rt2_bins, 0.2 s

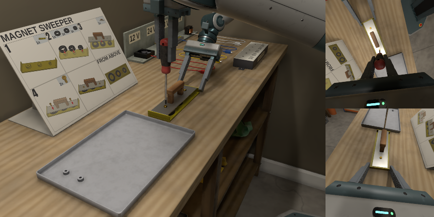R 569 -106 22, 13 69 -71, 98 -19 0, 75. L 601 74 186, 0 0 -100, -91 41 0, 32. Camera 338 875 473, 28 -83 -48, -95 -32 0

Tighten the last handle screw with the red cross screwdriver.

0 128 128 128 128 128 128 125 128 128 127 128 128 217 254
